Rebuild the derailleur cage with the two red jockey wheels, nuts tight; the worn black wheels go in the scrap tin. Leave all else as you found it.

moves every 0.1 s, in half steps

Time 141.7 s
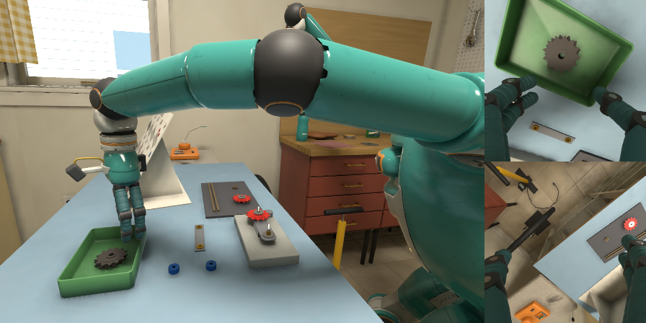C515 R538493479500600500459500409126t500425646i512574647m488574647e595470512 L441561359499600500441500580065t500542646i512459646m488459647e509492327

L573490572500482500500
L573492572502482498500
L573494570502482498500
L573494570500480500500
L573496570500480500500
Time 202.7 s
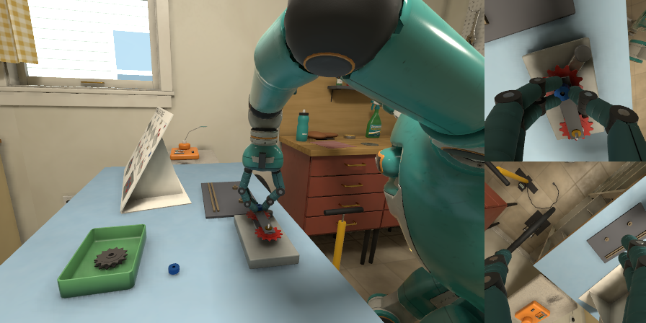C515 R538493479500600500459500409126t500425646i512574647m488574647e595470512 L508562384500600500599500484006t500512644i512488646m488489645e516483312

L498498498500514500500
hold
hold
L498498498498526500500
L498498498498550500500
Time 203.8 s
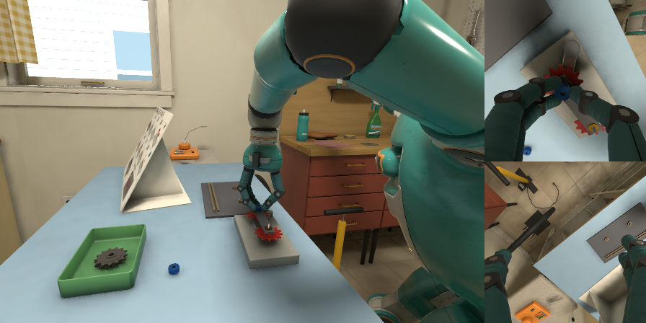C515 R538493479500600500459500409126t500425646i512574647m488574647e595470512 L508561384500600500590500456008t500513644i512487646m488488645e516483312

Lt500502500i500498500m500498500
L500500500t500502500i500497500m500497500
L500498500t500503500i500497500m500496500
L500486500t500507500i500492500m500491501
L498474498500496500500t500508501i500493500m500491501
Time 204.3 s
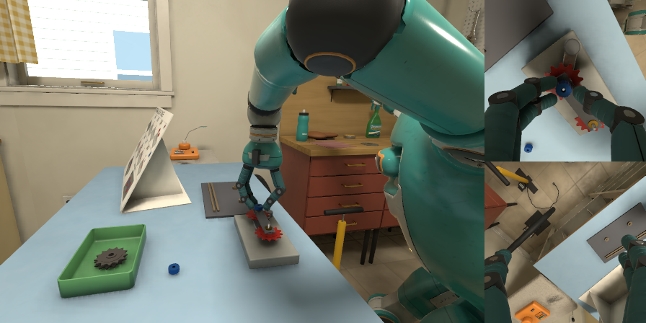C515 R538493479500600500459500409126t500425646i512574647m488574647e595470512 L507559384500600500590500456021t500520645i512481647m488481646e516483312

L487474487500472500500t500505501i500495500m500495501
L472482475500444500500e514490481
L458490464500418500500e516492476
L450494458500400500500e516496474
L448496455500394500500
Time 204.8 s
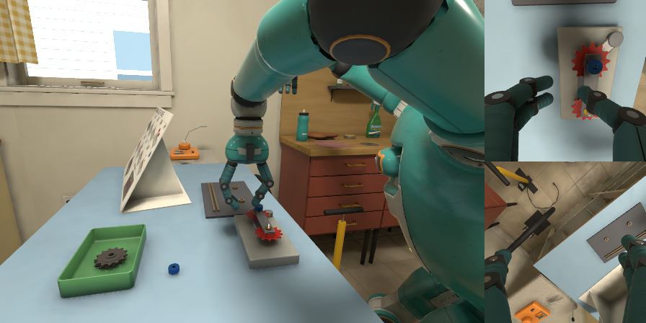C515 R538493479500600500459500409126t500425646i512574647m488574647e595470512 L497555375500600500597500524028t500523646i512478647m488478647e520481307

L450498454500392500500
L450498454500392500500
L448500457500392500500
L450502456500392500500e509500487
L450504454500392500500e507498491
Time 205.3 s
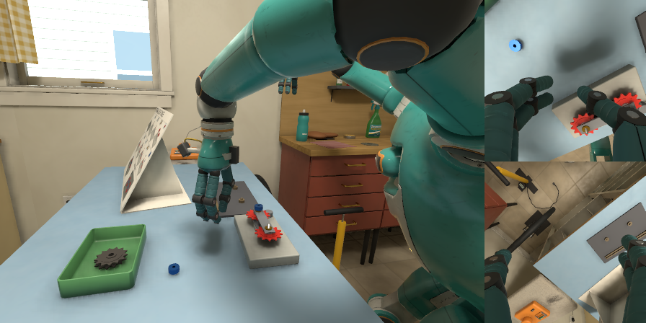C515 R538494479500600500459500409126t500425646i512574647m488574647e595470512 L483556362501600500529500596028t500523646i512478647m488478647e523482301

L448506455500392502500e505498493
L450512456500392502500
L452520458500392500500
L454528460500392500500
L461538468500390500500
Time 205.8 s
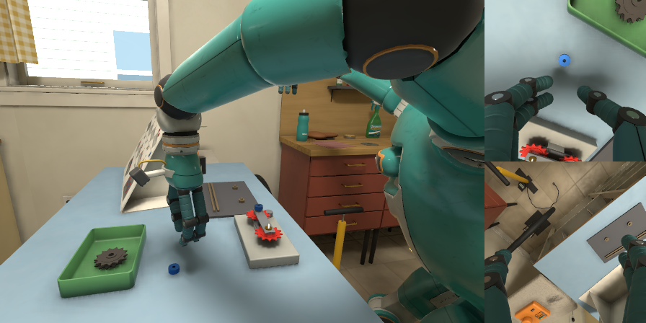C515 R538493479500600500459500409126t500425646i512574647m488574647e595470512 L470561351500600500433500574028t500523646i512478647m488478647e523484301

L470546475500396500500e489510511
L480548484500410500500e491506511
L491538493500432502500
L498522498500462502500
hold
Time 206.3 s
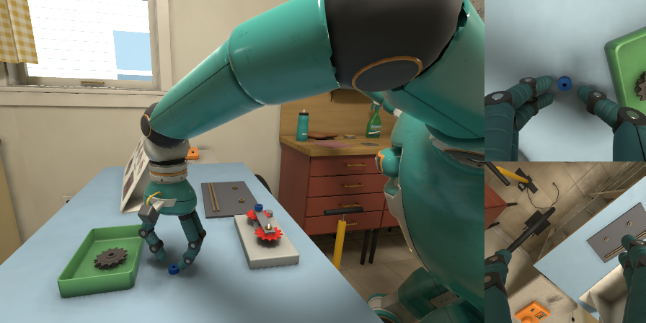C515 R538493479500600500459500409126t500425646i512574647m488574647e595470512 L466570348500600500402500520028t500523646i512478647m488478647e520486303

hold
L500500500500500500500
L500502500500492500500t500499500i500501500
L498512500500458500500t500495499i500504499m500503499
L498522498500426500500t500499500i500501500m500501500
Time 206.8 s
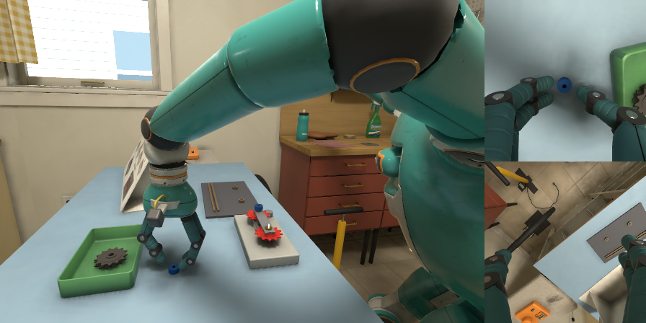C515 R538493479500600500459500409126t500425646i512574647m488574647e595470512 L466572348500600500400500499024t500521645i512479646m488479646e520487303

L498524498500424500500i500501500m500501500
L498518498500436500500
L498510498500464500500
L500502500500488500500
hold
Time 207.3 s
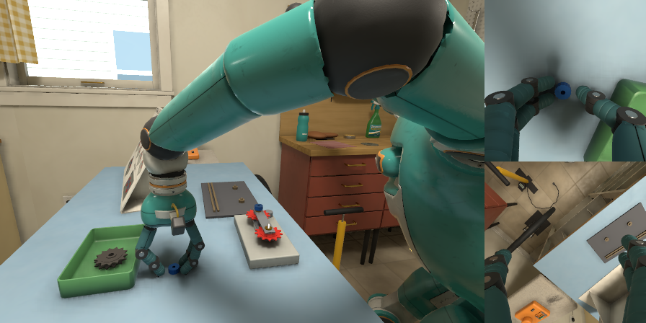C515 R538493479500600500459500409126t500425646i512574647m488574647e595470512 L466575347500600500408500461025t500522646i512480646m488480646e519488304

hold
L498502500t500496500i500504500m500504500
Lt500495500i500505500m500505500
Lt500495500
Lt500495500i500505500m500505500
Lt500495500i500505500m500505500
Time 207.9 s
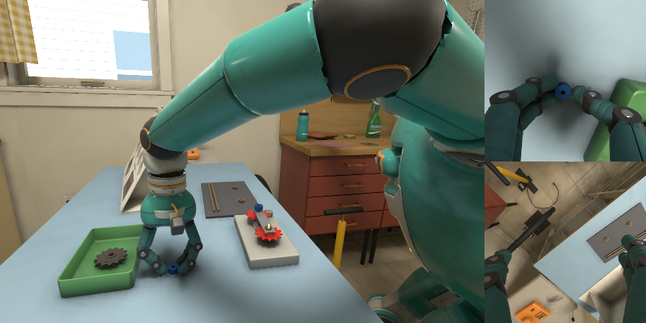C515 R538493479500600500459500409126t500425646i512574647m488574647e595470512 L466575347500600500408500461016t500517646i512484646m488484646e519488304

Lt500495500i500505500m500505500
L500496500t500499500i500505500m500502500
L502488500500498498500t500496498i500502499m500502499
L502468502500488500500t500491496i500505497m500506497e508482497
L508448503500476500500t500486494i500507496m500509496
